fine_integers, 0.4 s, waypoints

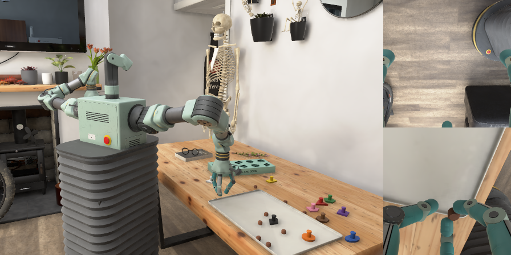R 165 -504 61, 0 0 -100, -72 70 0, 22, tips 0 -22 146, 15 9 147, -15 8 148. L 276 459 287, 0 0 -100, 0 -100 0, 142, tips 0 82 147, 71 -41 147, -71 -41 147. Base. Camera -958 -1070 609, 82 53 -21, 55 -84 2
16507,-50416,6117,12248,-28920,6,2208,0,-2205,14641,1534,884,14703,-1517,844,14752,27579,45854,28718,-31406,-2,23,14210,0,8198,14658,7109,-4104,14653,-7107,-4103,14655,0,0,0

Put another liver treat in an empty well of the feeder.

30408,-42168,7235,12268,-28923,-15,2027,0,-2138,14588,1374,865,14656,-1354,852,14710,27664,45831,28691,-31406,-1,15,14210,0,8202,14656,7110,-4105,14653,-7109,-4104,14653,-2,2,-2
